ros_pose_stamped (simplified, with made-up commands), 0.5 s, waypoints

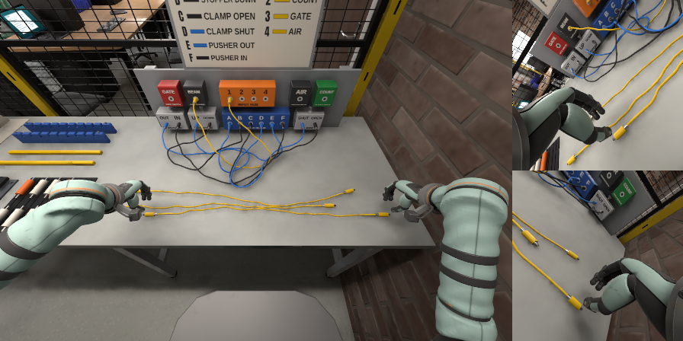R 392 -383 73, 0 -5 -100, 100 -1 0, 22, tips 12 22 104, 20 57 105, 5 57 105. L 394 318 71, 0 5 -100, -100 -4 0, 22, tips 12 -22 104, 20 -57 105, 6 -57 105. Base. Head 0 45. Camera 132 0 552, 62 0 -78, 0 -100 0
right_pose: {position: {x: 0.3925, y: -0.3834, z: 0.0725}, orientation: {x: 0.711, y: 0.703, z: -0.019, w: 0.016}}
right_gripper: {position: 0.0219}
right_thumb: {thumb_x: 0.0124, thumb_y: 0.0223, thumb_z: 0.1042}
right_index: {index_x: 0.0202, index_y: 0.0568, index_z: 0.1053}
right_middle: {middle_x: 0.0054, middle_y: 0.0568, middle_z: 0.1050}
left_pose: {position: {x: 0.3944, y: 0.3185, z: 0.0715}, orientation: {x: -0.721, y: 0.692, z: 0.019, w: 0.017}}
left_gripper: {position: 0.0224}
left_thumb: {thumb_x: 0.0124, thumb_y: -0.0220, thumb_z: 0.1044}
left_index: {index_x: 0.0202, index_y: -0.0570, index_z: 0.1051}
left_middle: {middle_x: 0.0056, middle_y: -0.0571, middle_z: 0.1051}
base: {forward: 0.0000, left: 0.0000, turn_left: 0.000}
head: {pan: -0.001, tilt: 0.785}

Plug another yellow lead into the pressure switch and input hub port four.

right_pose: {position: {x: 0.3897, y: -0.3790, z: 0.0113}, orientation: {x: 0.707, y: 0.706, z: -0.017, w: 0.018}}
right_gripper: {position: 0.0220}
right_thumb: {thumb_x: 0.0122, thumb_y: 0.0222, thumb_z: 0.1042}
right_index: {index_x: 0.0203, index_y: 0.0572, index_z: 0.1052}
right_middle: {middle_x: 0.0054, middle_y: 0.0571, middle_z: 0.1050}
left_pose: {position: {x: 0.3884, y: 0.3150, z: 0.0107}, orientation: {x: -0.728, y: 0.686, z: 0.020, w: 0.016}}
left_gripper: {position: 0.0226}
left_thumb: {thumb_x: 0.0124, thumb_y: -0.0221, thumb_z: 0.1044}
left_index: {index_x: 0.0202, index_y: -0.0569, index_z: 0.1051}
left_middle: {middle_x: 0.0053, middle_y: -0.0570, middle_z: 0.1051}
base: {forward: -0.0001, left: 0.0000, turn_left: 0.000}
